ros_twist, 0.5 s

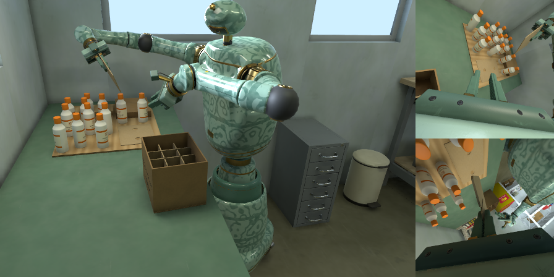R 541 -278 289, -29 77 -57, -91 -4 41, 2. L 446 130 256, 39 -72 -57, -53 -68 51, 22. Base. Camera 719 1154 617, -39 -82 -43, -91 41 4

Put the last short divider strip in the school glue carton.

right_twist: {linear: {x: -0.010, y: 0.141, z: 0.022}, angular: {x: 0.68, y: 0.25, z: -0.02}}
right_gripper: {position: 0.000}
left_twist: {linear: {x: 0.004, y: -0.080, z: 0.052}, angular: {x: -0.54, y: -0.40, z: -0.20}}
left_gripper: {position: 0.025}
cmd_vel: {linear: {x: 0.000, y: 0.000}, angular: {z: 0.000}}
